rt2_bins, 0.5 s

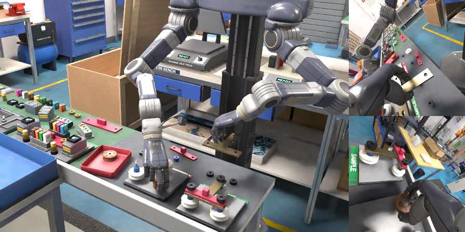R 613 46 50, 0 -1 -100, 70 71 -1, 48, tips 15 14 125, 24 78 126, 6 76 125, -10 41 66, -21 39 59. L 423 180 151, 0 0 -100, 0 100 0, 22, tips 15 -28 124, 25 -65 125, 5 -65 125, -10 -43 56, -22 -42 51. Base. Camera 1419 593 746, -77 -48 -43, -54 84 3

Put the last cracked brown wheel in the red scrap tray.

0 128 128 163 128 128 128 172 128 136 126 128 123 127 128 122 126 128 128 126 128 128 126 128 128 128 128 128 128 236 128 128 128 128 128 128 128 128 128 128 128 128 128 128 128 128 128 128
